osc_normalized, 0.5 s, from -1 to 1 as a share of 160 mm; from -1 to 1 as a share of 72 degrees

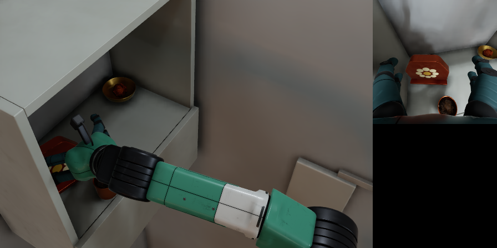R 483 494 1581, 73 50 -47, 56 -83 0, 126, tips 19 -81 143, 18 81 143, -18 80 143, -18 -81 143. Camera -80 379 2221, 66 -16 -74, -23 -97 0

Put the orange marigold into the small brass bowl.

[0.114, 0.153, -0.059, 0.000, 0.000, 0.000, -1.00, 0.000, 0.000, 0.000, 0.000, 0.000, 0.000, 0.000, 0.000, 0.000, 0.000, 0.000, 0.000]
